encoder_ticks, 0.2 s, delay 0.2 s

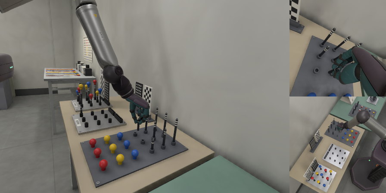R joints -16 61 -20 100 -17 -17 39, 601 0 924, 0 0 -100, 99 -16 0, 2, tips 15 37 124, 24 54 125, 6 54 125, -10 41 61, -22 40 55. Torso joints 863. Base. Camera 369 -553 1208, 40 87 -27, 91 -40 8
1866,2747,1824,3189,1853,1857,2490,2,15,37,124,24,54,125,6,54,125,-10,41,61,-22,40,55,863,0,0,2048

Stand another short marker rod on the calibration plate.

1751,2684,1837,3270,1847,1827,2438,0,15,41,123,23,53,125,6,51,124,-10,41,62,-21,40,56,863,0,0,2048
